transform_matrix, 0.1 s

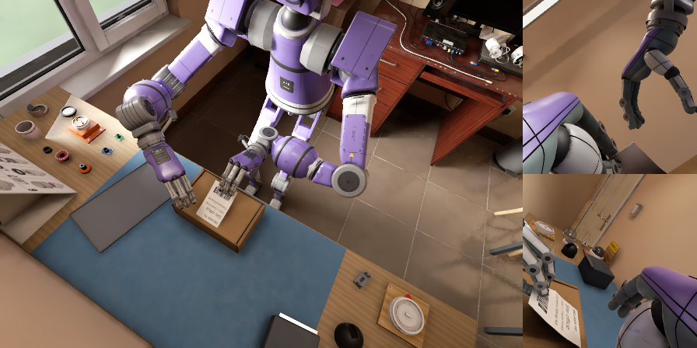R 543 -53 158, 15 31 -94, 41 84 34, 80, tips 15 -1 125, 21 95 125, 4 94 126, -12 94 122. L 467 27 130, 88 -1 -47, -47 1 -88, 0, tips 16 -42 124, 21 -53 125, 4 -54 125, -12 -49 122. Base. Camera 732 230 786, -48 -18 -86, -50 86 9
right matrix: -0.900 0.409 0.152 0.543 0.436 0.845 0.310 -0.053 -0.001 0.345 -0.939 0.158; gripper: 0.080; thumb: 0.015 -0.001 0.125; index: 0.021 0.095 0.125; middle: 0.004 0.094 0.126; ring: -0.012 0.094 0.122
left matrix: -0.013 -0.470 0.883 0.467 -1.000 0.013 -0.008 0.027 -0.008 -0.883 -0.470 0.130; gripper: 0.000; thumb: 0.016 -0.042 0.124; index: 0.021 -0.053 0.125; middle: 0.004 -0.054 0.125; ring: -0.012 -0.049 0.122
base: 0.000 0.000 0.000

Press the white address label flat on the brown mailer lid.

right matrix: -0.899 0.409 0.154 0.552 0.437 0.845 0.309 -0.021 -0.003 0.345 -0.939 0.145
left matrix: -0.016 -0.468 0.883 0.457 -1.000 0.013 -0.011 0.028 -0.007 -0.883 -0.468 0.111; thumb: 0.016 -0.049 0.121; index: 0.020 -0.049 0.124; middle: 0.005 -0.053 0.124; ring: -0.012 -0.048 0.122
